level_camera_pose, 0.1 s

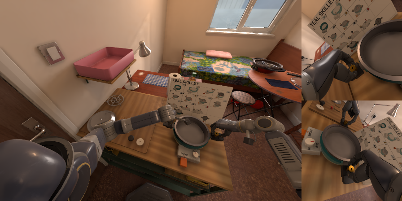R 400 571 298, 1 100 -1, -68 1 73, 16, tips 14 31 124, 23 61 125, 6 63 125, -10 40 58, -21 40 53. L 130 571 386, -1 100 0, -42 0 -91, 16, tips 16 -30 124, 23 -62 125, 6 -61 125, -10 -41 58, -21 -41 52. Base. Camera 674, 0 69 72, 100 0 0
R600643325501600499432501573016t500500500i500500500m500500500r500500500l500500500 L532643346499600500458500409016t500500500i500500500m500500500r500500500l500500500 B500500500

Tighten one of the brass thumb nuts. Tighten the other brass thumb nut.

R600643325500600499469501595001t504527489i498485494m499487495r500501499l500501498 L532643346500600500427500432001t502474490i498515495m499512494r500500499l500500499
